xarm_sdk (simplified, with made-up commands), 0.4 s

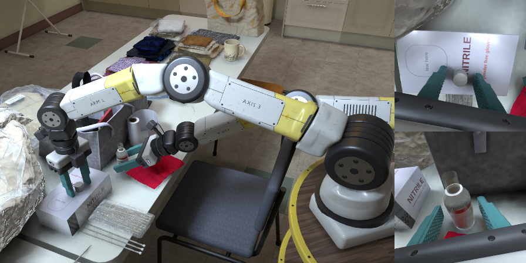R 587 632 30, 36 80 -48, 91 -41 -1, 64. L 448 767 85, 0 -1 -100, 64 -76 0, 50. Camera -373 639 829, 78 -22 -59, -28 -96 -1
right.set_servo_cartesian([587.2, 632.3, 30.2, -179.4, -61.2, 65.0])
right.set_gripper_position(494)
left.set_servo_cartesian([448.3, 766.7, 84.7, 179.7, 0.3, 40.1])
left.set_gripper_position(387)

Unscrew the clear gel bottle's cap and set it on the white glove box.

right.set_servo_cartesian([570.5, 601.0, 50.8, -179.7, -61.2, 65.3])
left.set_servo_cartesian([446.3, 763.0, 120.7, 179.7, 0.2, 40.2])
